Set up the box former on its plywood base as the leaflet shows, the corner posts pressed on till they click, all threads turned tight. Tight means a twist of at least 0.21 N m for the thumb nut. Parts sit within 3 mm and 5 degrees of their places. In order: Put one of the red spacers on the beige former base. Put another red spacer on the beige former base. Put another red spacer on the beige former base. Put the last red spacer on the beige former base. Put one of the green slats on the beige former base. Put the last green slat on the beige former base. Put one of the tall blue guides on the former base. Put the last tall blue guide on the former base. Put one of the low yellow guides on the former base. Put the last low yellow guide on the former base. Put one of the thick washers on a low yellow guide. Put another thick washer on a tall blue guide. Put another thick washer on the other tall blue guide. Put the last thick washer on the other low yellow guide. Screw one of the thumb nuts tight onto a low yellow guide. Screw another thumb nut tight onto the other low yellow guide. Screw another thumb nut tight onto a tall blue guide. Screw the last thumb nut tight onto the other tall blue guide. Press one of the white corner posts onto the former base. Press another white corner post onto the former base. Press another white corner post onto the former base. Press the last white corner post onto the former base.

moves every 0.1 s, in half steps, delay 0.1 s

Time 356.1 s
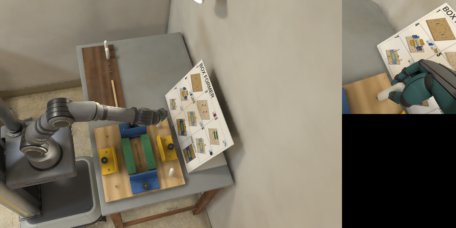C561 R514825419498600503574499567010t512528604i520550605m505552605e426748383

R501514498
R501508498t502516494i498492497
hold
hold
hold
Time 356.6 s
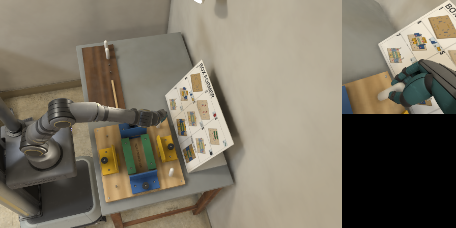C561 R514827419498600503574499567010t512528604i519550605m505552605e427749382

R500504500t503521491i498489496m500490496
R500506500t503523490i498488495m500489495
R500512500
R500514500
R500520500
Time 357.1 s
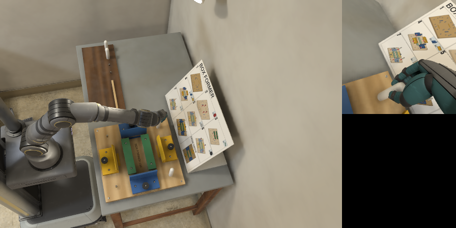C561 R514827419498600503574499567010t512529604i519550605m505552605e427749382

R500524500
hold
hold
R501520498
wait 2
R501508498
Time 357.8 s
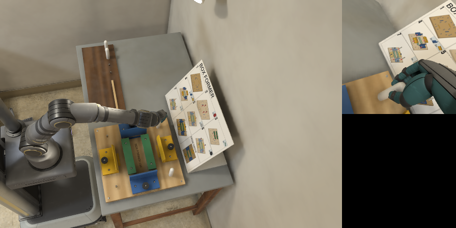C561 R514828419499600503574498567010t512528604i519550605m505551604e428749382

R501498498
R501494498
R501492498
hold
hold
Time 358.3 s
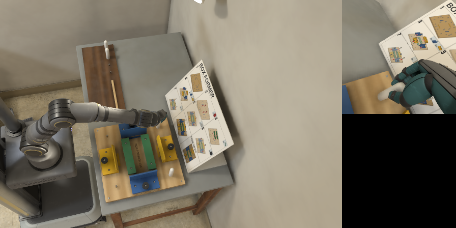C561 R514828419498600503574500567010t512528604i519550605m505552605e427749382

hold
R501492498t502518493i499491497m500491496
Rt501506498i500497499m500497499
Rt500499500i500501500m500501500
R500492500t500499500i499501500
R500490500t500499500i499502500m500502500
R500488500t500499500i500502500m500502500
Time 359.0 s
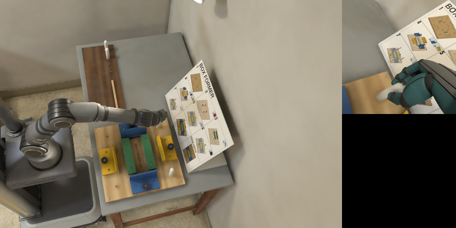C561 R514826419498600503574499567015t513525604i519552605m505553605e427749382

R501468498t500495500i500506500m500506500
R499446502t500487500i500511500m500511500
R488424518500498500500t500487500i500512500m500511500
R472414539500496500500t500491500
R447424575500494500500
